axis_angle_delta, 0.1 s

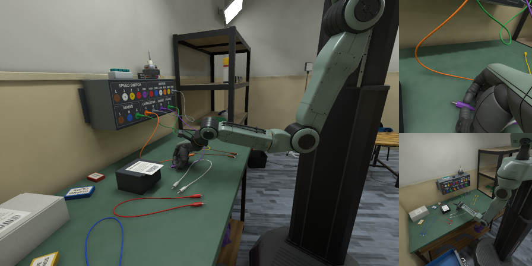R 416 -504 798, 39 -19 -90, -45 -89 0, 0, tips 23 42 129, 25 68 132, 8 52 89, -13 49 80. Base. Camera 868 90 1173, -69 -67 -28, -69 73 -3

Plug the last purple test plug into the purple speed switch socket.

position: 0.0 0.0 -0.1; gripper: 0.0; thumb: 0.0 0.1 -0.2; index: 0.0 -0.2 -0.3; middle: 0.0 0.0 -0.2; ring: 0.0 0.0 -0.2
base: 0.0 0.0 0.0
